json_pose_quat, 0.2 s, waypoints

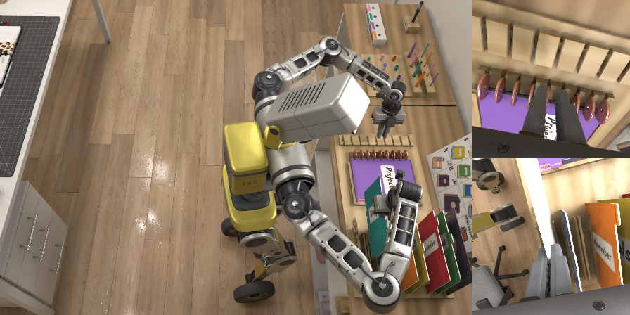R 338 -222 1046, 3 14 -99, 98 -19 0, 2. L 523 150 892, -5 -25 -97, 98 -18 0, 12. Base. Camera -236 -669 2310, 11 50 -86, 98 -19 1
{"right": {"position": [0.338, -0.222, 1.046], "rotation": [0.046, -0.768, -0.636, -0.057], "gripper": 0.002}, "left": {"position": [0.523, 0.150, 0.892], "rotation": [0.082, 0.763, 0.634, -0.100], "gripper": 0.012}, "base": [0.000, 0.000, 0.000]}

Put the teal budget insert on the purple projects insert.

{"right": {"position": [0.350, -0.159, 1.062], "rotation": [0.087, -0.763, -0.631, -0.108], "gripper": 0.000}, "left": {"position": [0.523, 0.149, 0.892], "rotation": [0.080, 0.763, 0.634, -0.098]}}
